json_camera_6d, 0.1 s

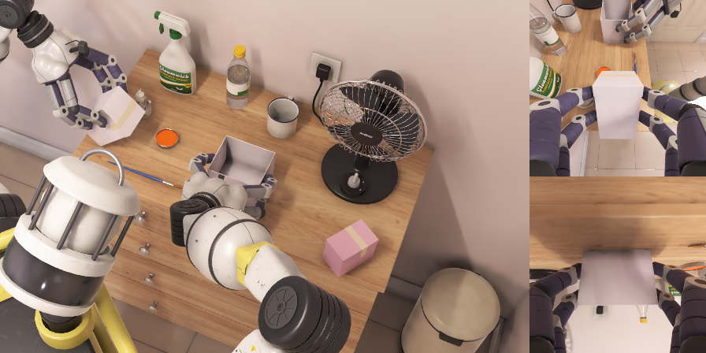R -74 8 1978, 26 -28 92, -93 -34 16, 134, tips 29 -81 235, 29 79 235, -29 79 235, -29 -81 235. L -420 -183 1999, 52 66 55, -37 75 -54, 84, tips 29 55 234, 29 -55 234, -29 -54 234, -29 55 234. Camera 1698, 6 -57 -82
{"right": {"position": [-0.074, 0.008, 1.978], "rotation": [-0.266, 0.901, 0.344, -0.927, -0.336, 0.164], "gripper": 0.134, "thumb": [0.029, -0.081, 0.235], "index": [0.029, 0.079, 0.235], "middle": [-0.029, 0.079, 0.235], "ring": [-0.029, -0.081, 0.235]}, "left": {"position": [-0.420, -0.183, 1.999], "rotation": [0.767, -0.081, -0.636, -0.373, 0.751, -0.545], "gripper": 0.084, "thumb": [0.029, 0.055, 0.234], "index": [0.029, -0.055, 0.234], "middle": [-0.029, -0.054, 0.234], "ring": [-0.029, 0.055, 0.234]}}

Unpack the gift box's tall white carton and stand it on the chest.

{"right": {"position": [-0.074, 0.008, 1.978], "rotation": [-0.267, 0.900, 0.344, -0.927, -0.338, 0.165], "gripper": 0.119, "thumb": [0.029, -0.075, 0.235], "index": [0.029, 0.070, 0.235], "middle": [-0.029, 0.070, 0.235], "ring": [-0.029, -0.069, 0.235]}, "left": {"position": [-0.425, -0.186, 2.002], "rotation": [0.680, -0.181, -0.710, -0.373, 0.749, -0.548], "gripper": 0.069, "thumb": [0.029, 0.046, 0.232], "index": [0.029, -0.041, 0.232], "middle": [-0.029, -0.042, 0.231], "ring": [-0.029, 0.042, 0.232]}}
